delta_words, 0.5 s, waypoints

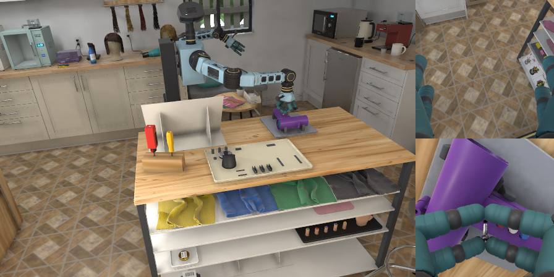R 402 695 1587, 1 100 -2, -65 2 76, 0, tips 19 -7 108, 19 7 108, -19 8 108, -19 -8 108. L 227 478 2321, 79 61 -11, -14 0 -99, 112, tips 19 66 131, 19 -66 131, -19 -66 131, -19 66 131. Base. Camera 793, -3 46 89, 100 6 0

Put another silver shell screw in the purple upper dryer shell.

R down 5 near 1 tipleft 1t500501500i500499500m500499499r500501499 L near 1t500500500r500500500 B501500500
